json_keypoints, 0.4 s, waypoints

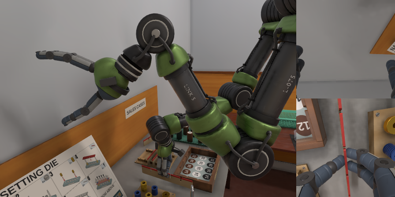R 477 89 65, 1 9 -100, 7 99 9, 0, tips 0 -8 145, 12 7 146, -12 7 146. L 559 469 520, 88 46 -13, -11 -6 -99, 126, tips 0 75 145, 12 -74 147, -12 -74 147. Base. Camera 201 748 604, 44 -86 -28, -90 -44 -6
{"right": {"points": [476.2, 78.5, 184.5, 476.4, 78.9, 64.1, 477.8, 98.8, 65.8], "thumb": [0.0, -7.7, 144.5], "index": [11.5, 7.0, 146.4], "middle": [-11.5, 7.0, 146.3]}, "left": {"points": [454.0, 413.8, 535.7, 551.0, 464.7, 447.8, 567.7, 473.4, 592.7], "thumb": [0.0, 75.2, 145.4], "index": [11.5, -74.1, 146.5], "middle": [-11.5, -74.1, 146.5]}, "base": [0.0, 0.0, 0.000]}

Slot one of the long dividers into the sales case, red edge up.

{"right": {"points": [463.0, 46.2, 241.3, 461.7, 46.1, 120.9, 456.6, 65.4, 122.6], "thumb": [0.0, 6.1, 137.6], "index": [11.5, -4.8, 141.4], "middle": [-11.5, -4.8, 141.3]}, "left": {"points": [453.8, 413.6, 536.0, 550.9, 464.8, 448.4, 567.4, 473.2, 593.3]}, "base": [-0.4, -0.6, 0.000]}
